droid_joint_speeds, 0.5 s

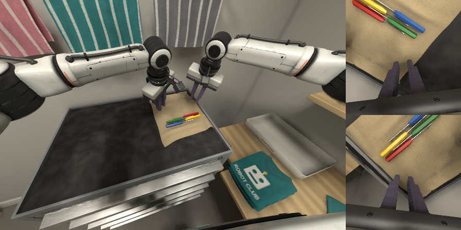R joints 98 38 -93 88 86 -78 -94, 589 -180 1029, 29 7 -95, 55 81 23, 19. L joints 97 7 -90 77 79 -87 -59, 558 -12 1029, 31 1 -95, -73 64 -23, 19. Torso joints 402. Base. Head -8 45. Camera 151 -11 1373, 70 -10 -71, -14 -99 0

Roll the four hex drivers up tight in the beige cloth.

[0.07, 0.05, -0.05, 0.19, 0.12, -0.18, 0.66, 0.83, -0.03, -0.09, 0.07, 0.03, 0.14, -0.19, 0.66, 0.83, 0.001, 0.000, 0.000, 0.000, 0.00, 0.00]
